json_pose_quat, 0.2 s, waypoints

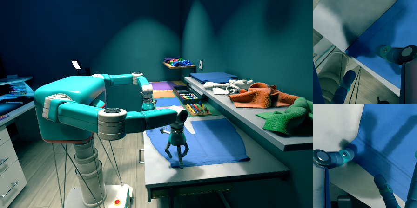R 570 -285 802, 0 0 -100, 100 7 0, 42, tips 0 -28 123, 94 0 111, 0 28 123, -94 0 111. L 427 138 810, -1 0 -100, 100 8 -1, 43, tips 0 28 123, 95 0 110, 0 -28 123, -95 0 110. Base. Camera 469 -940 1298, 2 94 -33, 100 -3 -3
{"right": {"position": [0.570, -0.285, 0.802], "rotation": [0.001, -0.683, -0.731, 0.002], "gripper": 0.042, "thumb": [0.000, -0.028, 0.123], "index": [0.094, 0.000, 0.111], "middle": [0.000, 0.028, 0.123], "ring": [-0.094, 0.000, 0.111]}, "left": {"position": [0.427, 0.138, 0.810], "rotation": [0.005, -0.679, -0.734, 0.003], "gripper": 0.043, "thumb": [0.000, 0.028, 0.123], "index": [0.095, 0.000, 0.110], "middle": [0.000, -0.028, 0.123], "ring": [-0.095, 0.000, 0.110]}, "base": [0.000, 0.000, 0.000]}

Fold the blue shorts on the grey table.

{"right": {"position": [0.570, -0.285, 0.796], "rotation": [0.001, -0.682, -0.731, 0.001], "index": [0.096, 0.000, 0.109], "middle": [0.000, 0.028, 0.124], "ring": [-0.096, 0.000, 0.109]}, "left": {"position": [0.424, 0.138, 0.797], "rotation": [0.000, -0.681, -0.732, -0.002], "index": [0.096, 0.000, 0.109], "ring": [-0.096, 0.000, 0.109]}}
